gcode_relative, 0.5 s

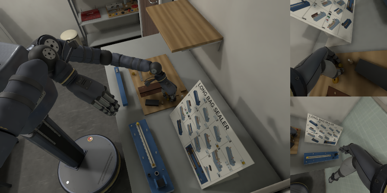R 440 29 439, 0 0 -100, 100 0 0, 96, tips 15 -12 123, 21 106 124, 4 106 125, -13 107 122, -28 104 102. L 604 395 25, 0 0 -100, -92 38 0, 13, tips 15 -27 125, 15 -66 125, 7 -44 74, -10 -40 66, -21 -39 59. Camera 728 -245 931, -24 55 -80, 95 30 -8

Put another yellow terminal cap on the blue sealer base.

T2 G91 G1 X0.0 Y0.0 Z0.0 A0.0 B0.0 C0.0 S4.8
T2 M100 (thumb) 0.1 -2.8 -0.8
T2 M100 (index) 1.5 9.8 0.2
